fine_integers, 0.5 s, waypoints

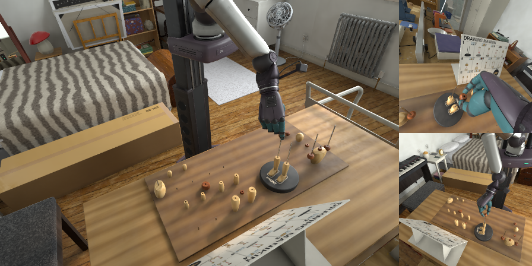R 546 -219 217, 25 13 -96, 50 -87 1, 6, tips 15 32 124, 15 63 125, 7 44 63, -10 43 56, -22 41 51. Base. Camera 764 -793 721, -55 53 -64, 74 67 -8
54630,-21909,21733,-29422,-7862,-4261,617,1490,3240,12384,1538,6268,12483,696,4447,6276,-986,4275,5624,-2168,4149,5134,0,0,0

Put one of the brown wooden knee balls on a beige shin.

54642,-21932,17181,-29421,-7864,-4305,0,1540,4344,12033,1736,5295,12207,695,4449,6269,-1003,4264,5598,-2118,4105,5166,3,4,0
